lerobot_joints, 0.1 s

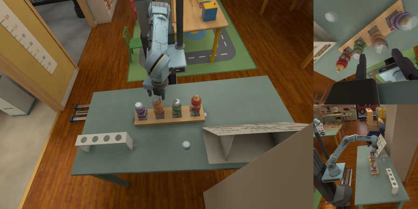R joints -13 38 -19 62 -17 95 -9, 666 33 246, 4 -1 -100, -41 -91 -1, 55. Torso joints 498. Base. Camera 1086 76 806, -56 -10 -82, 2 99 -13
{"j1.pos": -13.0, "j2.pos": 38.0, "j3.pos": -19.2, "j4.pos": 62.1, "j5.pos": -17.5, "j6.pos": 95.1, "j7.pos": -8.6, "grip.pos": 77, "t1.pos": 497.5, "forward.pos": 0.0, "left.pos": 0.0, "turn_left.pos": 0.0}

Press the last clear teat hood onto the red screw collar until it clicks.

{"j1.pos": -13.0, "j2.pos": 43.1, "j3.pos": -16.9, "j4.pos": 52.7, "j5.pos": -18.5, "j6.pos": 97.3, "j7.pos": -13.0, "grip.pos": 77, "t1.pos": 497.4, "forward.pos": -0.1, "left.pos": 0.0, "turn_left.pos": 0.0}
